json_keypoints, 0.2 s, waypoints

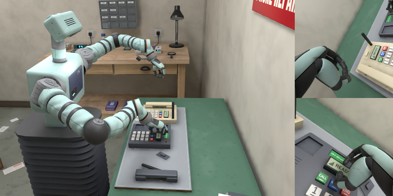R 510 -93 52, 2 22 -98, 100 -8 0, 12, tips 15 21 91, 14 55 92, 6 37 53. L 496 253 214, 0 0 -100, -91 42 0, 0, tips 15 -33 90, 17 -43 91, 6 -37 57. Base. Camera 578 -1141 756, -10 90 -43, 99 10 -3
{"right": {"points": [507.3, -118.6, 169.1, 493.7, -91.3, 51.9, 525.8, -93.8, 52.0], "thumb": [14.6, 21.3, 91.0], "index": [14.4, 55.3, 92.1], "middle": [5.6, 36.9, 53.4]}, "left": {"points": [495.8, 253.7, 333.7, 486.8, 257.6, 213.7, 504.9, 249.2, 213.7], "thumb": [14.7, -33.5, 90.0], "index": [16.9, -42.7, 90.9], "middle": [5.6, -36.8, 56.7]}, "base": [0.0, 0.0, 0.000]}

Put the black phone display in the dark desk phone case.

{"right": {"points": [506.2, -118.9, 166.6, 498.8, -92.0, 49.4, 518.7, -93.6, 49.5], "thumb": [14.9, 26.5, 89.2], "index": [15.4, 48.6, 89.4], "middle": [5.6, 36.9, 54.0]}, "left": {"points": [495.7, 253.5, 333.8, 486.7, 257.5, 213.8, 504.9, 249.0, 213.8], "thumb": [15.4, -35.3, 89.5], "index": [17.0, -41.0, 90.0], "middle": [5.5, -36.8, 56.8]}, "base": [0.2, 0.1, 0.000]}
